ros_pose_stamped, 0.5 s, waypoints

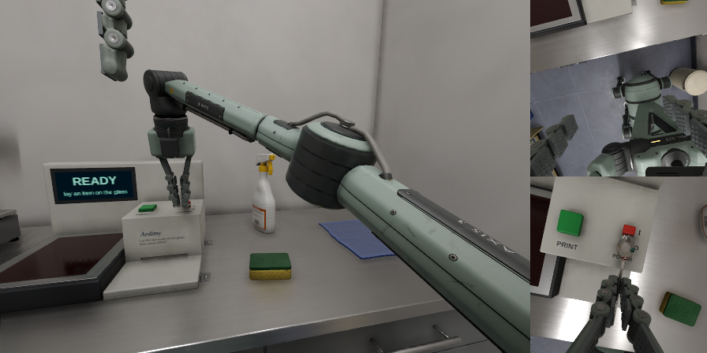R 683 70 177, 26 0 -97, 0 -100 0, 6. L 385 132 360, 0 0 -100, 0 -100 0, 116. Camera 158 -19 304, 97 -20 -15, -21 -98 0
right_pose: {position: {x: 0.6835, y: 0.0703, z: 0.1767}, orientation: {x: 0.991, y: 0.001, z: 0.132, w: 0.002}}
right_gripper: {position: 0.0059}
left_pose: {position: {x: 0.3846, y: 0.1317, z: 0.3600}, orientation: {x: 1.000, y: 0.000, z: 0.001, w: 0.000}}
left_gripper: {position: 0.1160}

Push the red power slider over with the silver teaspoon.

right_pose: {position: {x: 0.6992, y: 0.0435, z: 0.1850}, orientation: {x: 0.984, y: -0.002, z: 0.178, w: 0.003}}
right_gripper: {position: 0.0000}
left_pose: {position: {x: 0.3855, y: 0.1316, z: 0.3598}, orientation: {x: 1.000, y: 0.000, z: 0.000, w: 0.000}}
